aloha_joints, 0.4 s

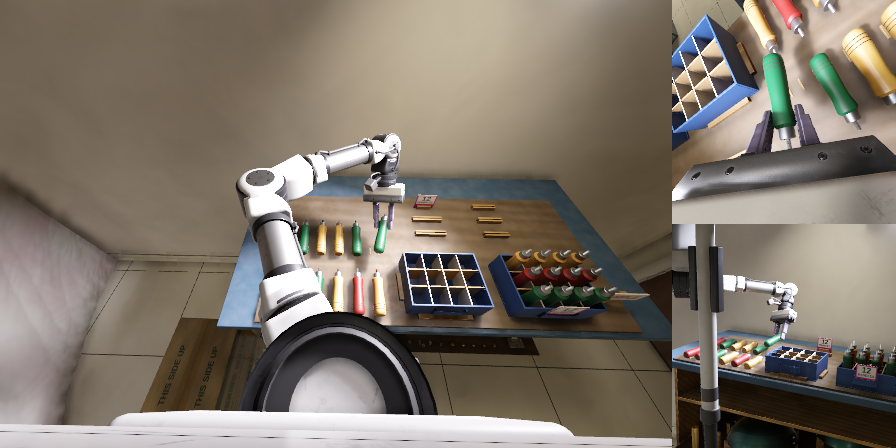R joints -30 86 96 84 -116 -101 -35, 679 -134 888, -56 -5 -83, 28 93 -24, 30. Torso joints 666. Base. Camera 245 1 1450, 61 1 -79, 2 -100 0
[-0.522, 1.498, 1.679, 1.474, -2.021, -1.754, -0.616, 0.27, 0.666, 0.000, 0.000, 0.000]

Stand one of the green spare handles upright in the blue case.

[-0.600, 1.437, 1.498, 1.799, -1.988, -1.629, -0.264, 0.15, 0.667, 0.000, 0.000, 0.000]
